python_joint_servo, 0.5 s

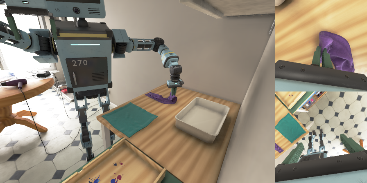R joints 131 38 -75 100 118 -115 71, 391 -183 492, 0 0 -100, 0 -100 0, 110. L joints 67 95 -82 98 84 -60 -10, 296 614 66, 0 7 -100, -27 -96 -7, 6. Torso joints 485. Base. Camera 1036 -36 510, -83 37 -41, 39 92 2
right.servo_j([2.292, 0.659, -1.310, 1.745, 2.062, -2.007, 1.245])
right.gripper.move(0.110)
left.servo_j([1.167, 1.665, -1.437, 1.718, 1.470, -1.045, -0.172])
left.gripper.move(0.006)
torso.move(0.485)
base.move(0.000, 0.000, 0.000)

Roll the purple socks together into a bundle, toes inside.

left.servo_j([1.060, 1.606, -1.500, 2.076, 0.765, -1.157, 0.581])
left.gripper.move(0.000)
